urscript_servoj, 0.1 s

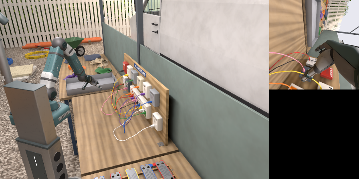R joints 3 26 128 -34 -64, 616 -48 220, 53 -56 -64, 73 68 0, 71, tips 15 -13 123, 15 104 124, 6 43 74. Torso joints 677. Base. Camera -933 -1053 964, 84 36 -40, 38 -92 -4
servoj([0.0437, 0.4588, 2.2351, -0.5900, -1.1089])
rq_move(66)
set_thumb([0.015, -0.013, 0.123])
set_index([0.015, 0.104, 0.124])
set_middle([0.006, 0.043, 0.074])
set_torso([0.677])
set_base([0.000, 0.000, 0.0000])

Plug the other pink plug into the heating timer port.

servoj([0.0064, 0.3950, 2.3503, -0.6414, -1.1077])
rq_move(65)
set_index([0.016, 0.106, 0.123])
set_base([0.000, 0.000, -0.0002])
